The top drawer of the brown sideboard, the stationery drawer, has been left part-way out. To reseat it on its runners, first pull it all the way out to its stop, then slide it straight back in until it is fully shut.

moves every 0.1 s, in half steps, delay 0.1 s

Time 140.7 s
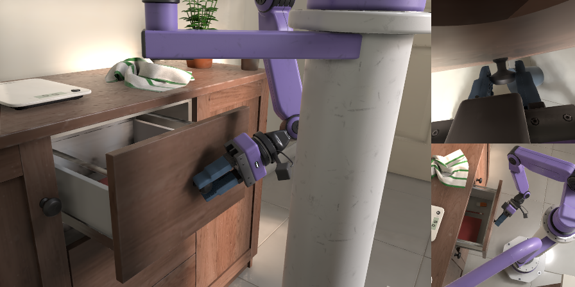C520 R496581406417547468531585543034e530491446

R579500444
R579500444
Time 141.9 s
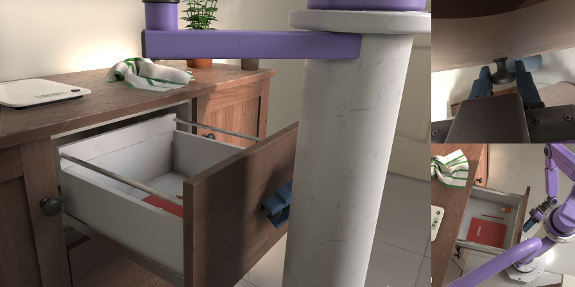C520 R525581385417546468531585543034e577501444

R514500489
hold
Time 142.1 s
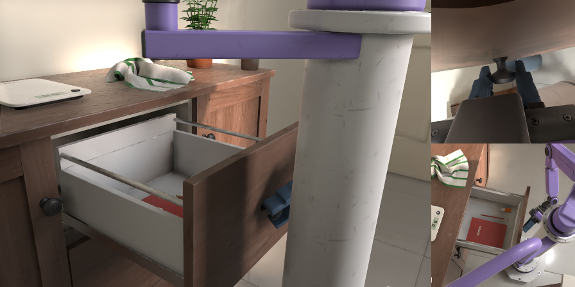C520 R525581385417546469531585543034e577501443

hold
R507500493
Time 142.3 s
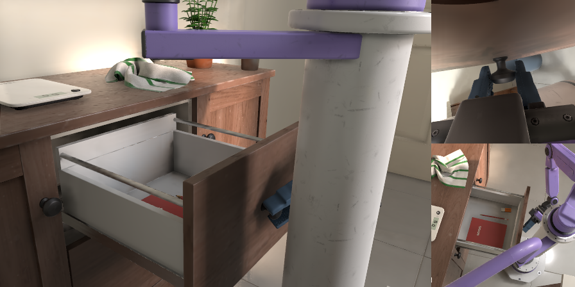C520 R525581385417546469531585543034e578501443

R494500503
R472500520
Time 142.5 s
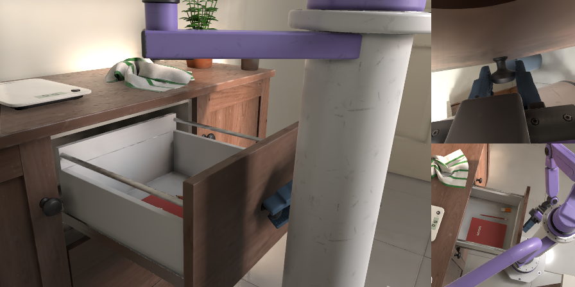C520 R525581385417546468531585543034e577501444

R443500539
R426502551
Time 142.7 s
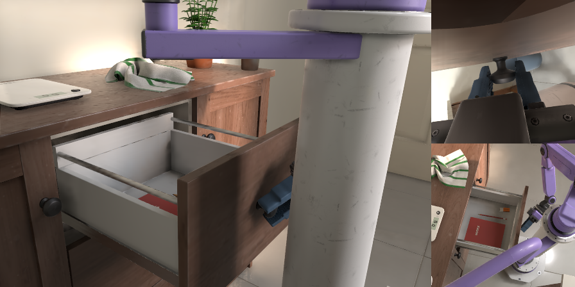C520 R522581388418547467531585542034e573500446

R422502555
R419502555
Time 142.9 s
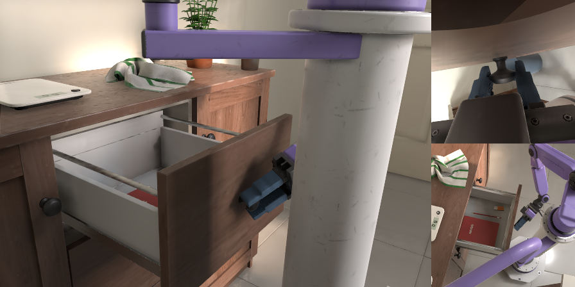C520 R514581393418547467531585542034e559499450

R418502556
R418502556501502501500
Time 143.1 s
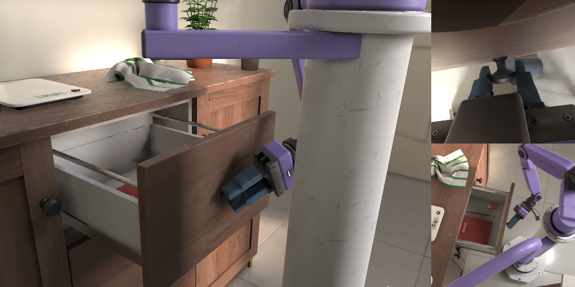C520 R506581399418547467532585542034e546497452

R416502558
R416502558
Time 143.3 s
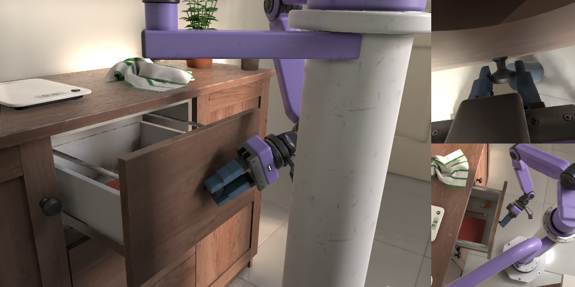C520 R498581405418547467532585542034e535495453

R416502558
R415502556
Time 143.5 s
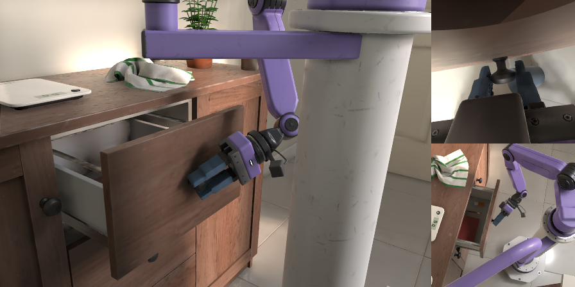C520 R490581411418547467531585542034e527493453

R415502556
R416502555
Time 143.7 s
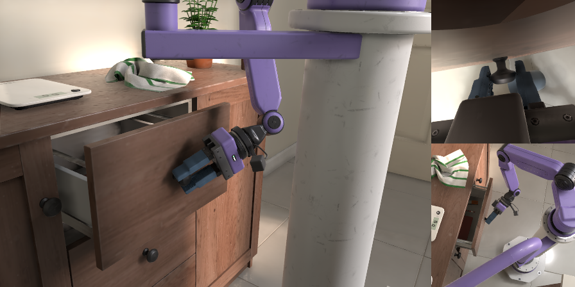C520 R482581417418547467531585542034e520490453

R422504552
R431504547
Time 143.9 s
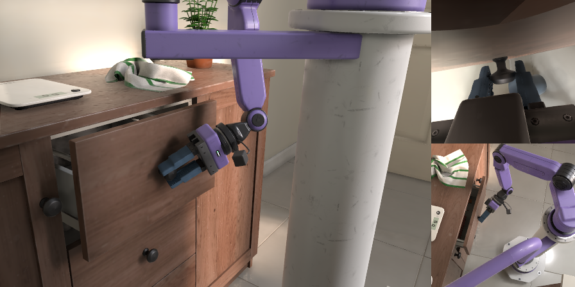C520 R474581422418546467531585542034e515489452

R443504537
R455504528
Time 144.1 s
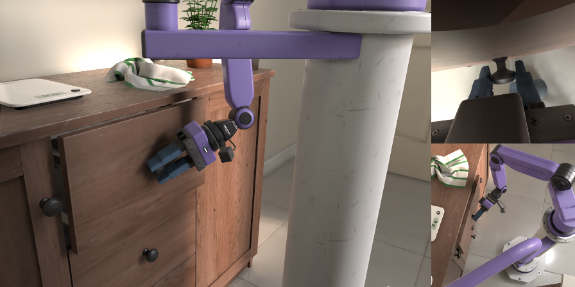C520 R467581428418546467531585542034e510487451

R465504521503502500500
R473504515
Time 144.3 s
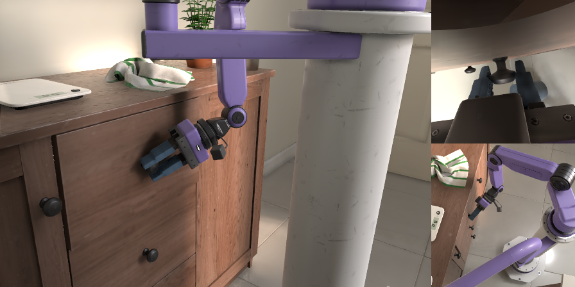C520 R464581429418546467531585542034e509487451

R480504508
R486504506
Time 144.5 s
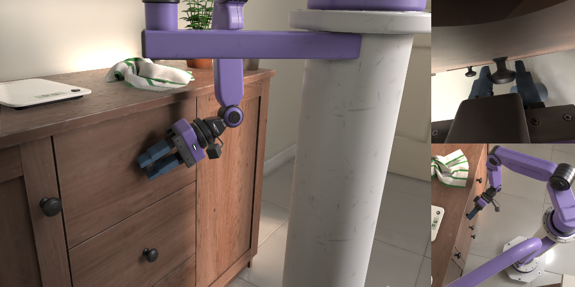C520 R463581430418546467531585542034e508487451

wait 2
R492504500503502500536
R496504499
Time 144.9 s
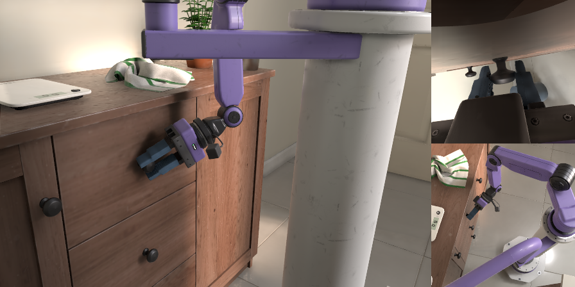C520 R463581430418546467531585542034e508487451

R497504497
hold
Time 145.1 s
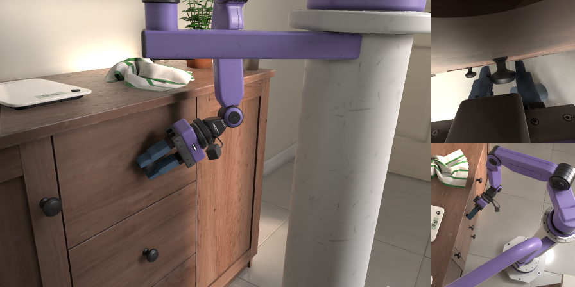C520 R463581430417546468531585542034e508487451

hold
R500500500
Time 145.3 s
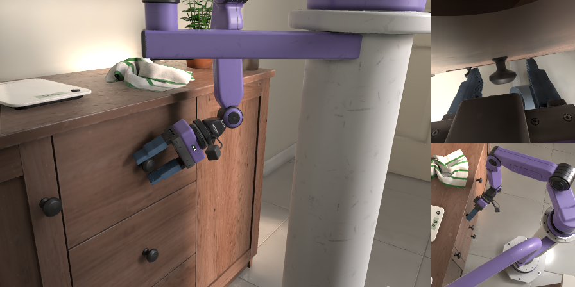C520 R462581430417546468531585542070e508488451

R510496499
R523490500
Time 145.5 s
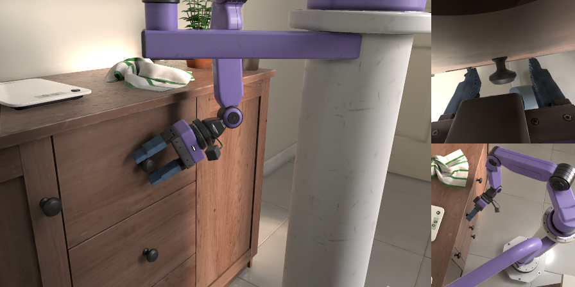C520 R463581430417546468531585543070e508488451

R542484500
R559476500
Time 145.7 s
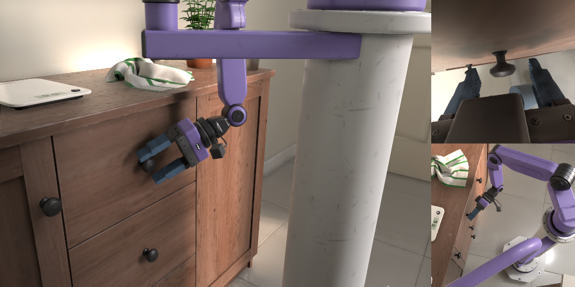C520 R466580430417547468531585543070e509487452

R569472499
R572470496
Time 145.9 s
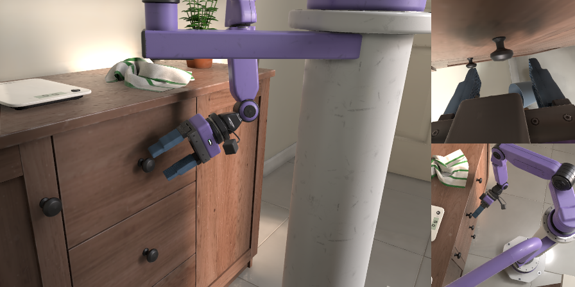C520 R473577430417547468532585543070e515484454

R571468495
R566470496
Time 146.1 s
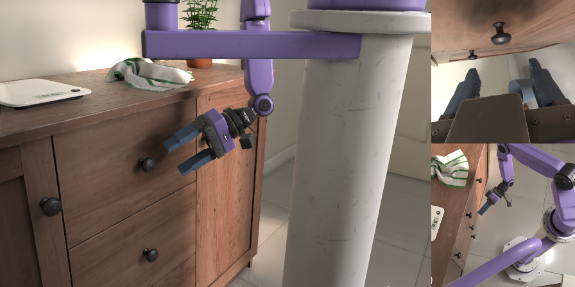C520 R481574429417547469532585543070e522481457

R550478496
R531486497
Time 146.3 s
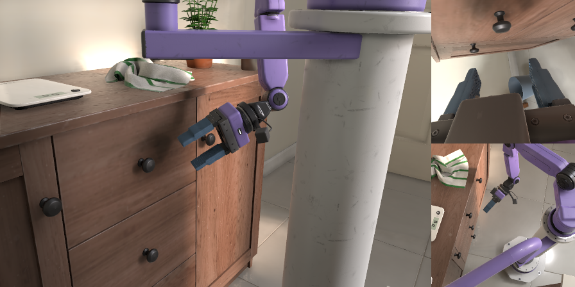C520 R488570429417547469532585543070e529478459

R516494499
hold
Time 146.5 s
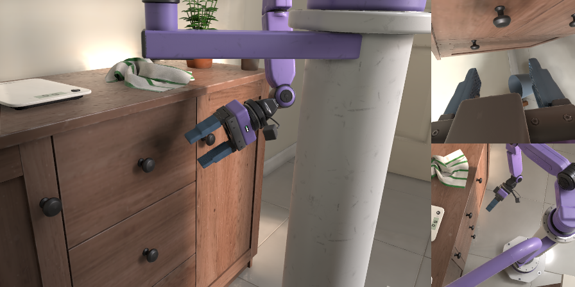C520 R491569429417547469531585543070e533477460

hold
hold
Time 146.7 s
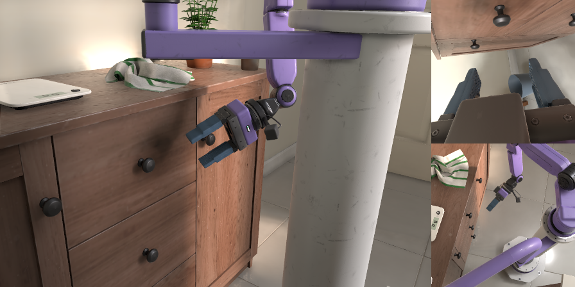C520 R491569429417547468531585543070e534477460

hold
hold
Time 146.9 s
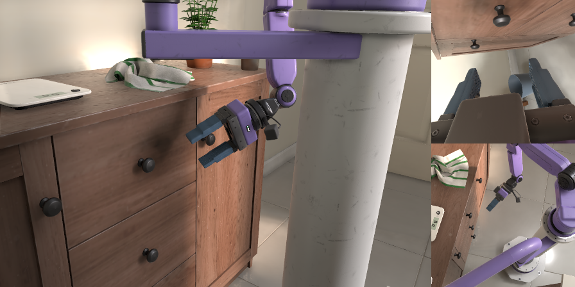C520 R491569429417547468531585543070e534477460

hold
hold
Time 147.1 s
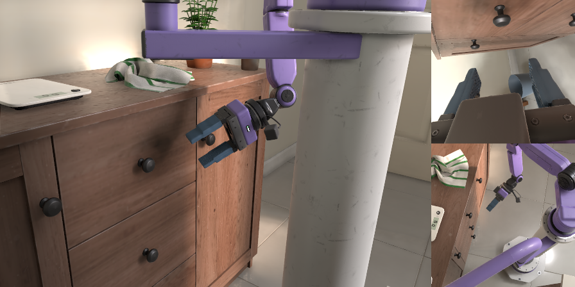C520 R491569429417546468531585543070e534477460

hold
hold
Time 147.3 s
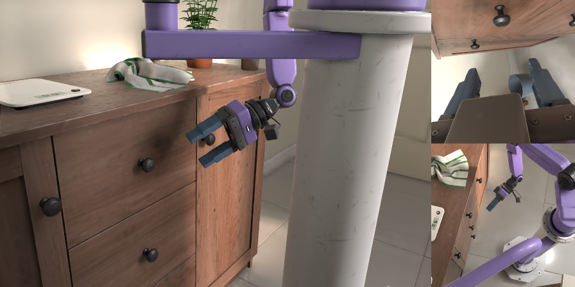C520 R491569429417546468531585543070e534477460

done
